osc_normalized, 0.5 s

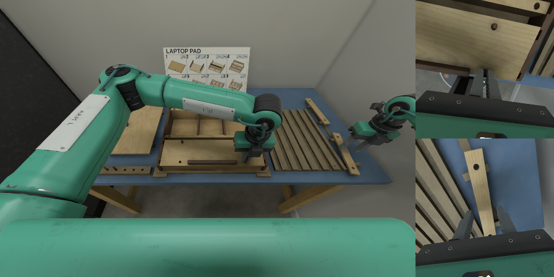R 448 -584 36, 0 1 -100, -20 -98 0, 46. L 381 -139 71, 0 1 -100, 0 -100 -1, 7. Base. Head 0 52. Camera 129 -3 502, 62 0 -79, 0 -100 0

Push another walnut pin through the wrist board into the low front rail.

[0.000, 0.000, 0.000, 0.000, 0.000, 0.000, 0.16, -0.003, 0.000, -0.019, 0.000, 0.000, 0.000, 1.00, 0.000, 0.000, 0.000, 0.000, 0.000]
